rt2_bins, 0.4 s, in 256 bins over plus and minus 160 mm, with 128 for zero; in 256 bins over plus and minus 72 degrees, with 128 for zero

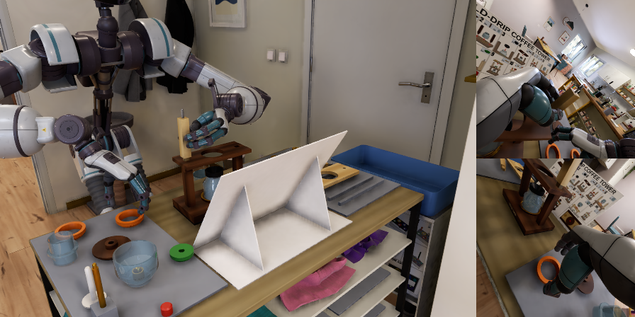R 595 -211 67, 2 1 -100, 86 51 2, 89, tips 21 3 153, 30 112 154, 6 113 154. L 671 -35 240, -7 -96 -25, -100 7 -1, 18, tips 23 -40 153, 33 -78 154, 10 -78 154. Base. Camera 1548 -568 588, -72 58 -38, 64 77 -3

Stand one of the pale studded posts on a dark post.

0 128 128 128 128 128 128 65 128 128 128 128 128 128 128 128 128 128 128 119 128 128 129 249 128 126 127 128 129 127 128 129 127 128 128 128
